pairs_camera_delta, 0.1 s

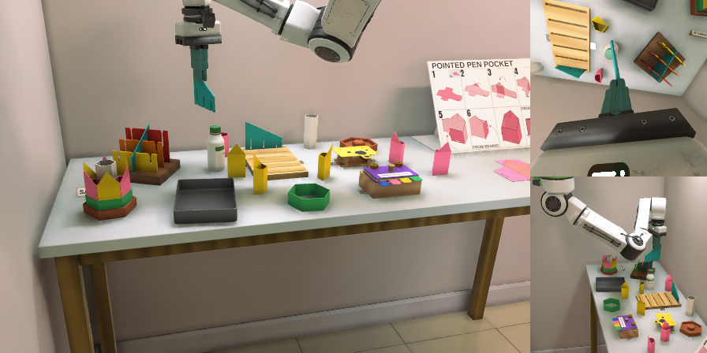R -153 -238 1151, -1 93 37, -83 20 -52, 1. Base. Camera 443, 1 -93 -38

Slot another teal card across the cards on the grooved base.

position x=-20 y=+4 z=-9 rotation rx=-0.1 ry=+8.6 rz=+4.0 grip=-1 | base forward=+0 left=+0 turn_left=+0.0
